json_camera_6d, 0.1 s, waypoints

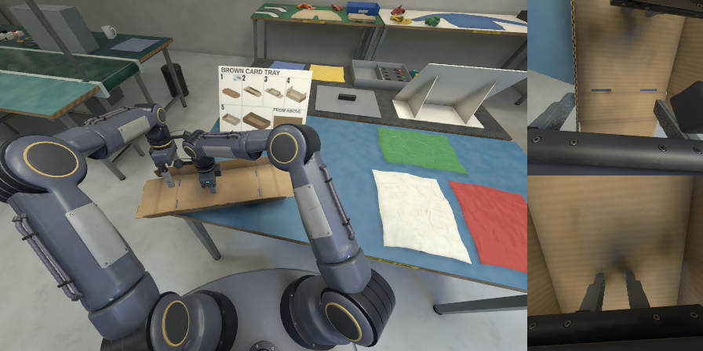R -197 45 741, 0 62 78, -17 -77 61, 28. L -332 -7 704, 3 76 64, 15 63 -76, 110. Base. Camera 624, 0 -62 -78
{"right": {"position": [-0.197, 0.045, 0.741], "rotation": [-0.986, 0.131, -0.105, -0.168, -0.774, 0.611], "gripper": 0.028}, "left": {"position": [-0.332, -0.007, 0.704], "rotation": [0.988, -0.120, 0.097, 0.152, 0.634, -0.759], "gripper": 0.110}, "base": [0.000, 0.000, 0.000]}

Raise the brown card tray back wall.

{"right": {"position": [-0.196, 0.051, 0.749], "rotation": [-0.986, 0.136, -0.102, -0.169, -0.770, 0.615], "gripper": 0.028}, "left": {"position": [-0.335, -0.025, 0.722], "rotation": [0.989, -0.118, 0.094, 0.148, 0.632, -0.761], "gripper": 0.110}, "base": [0.000, 0.000, 0.000]}
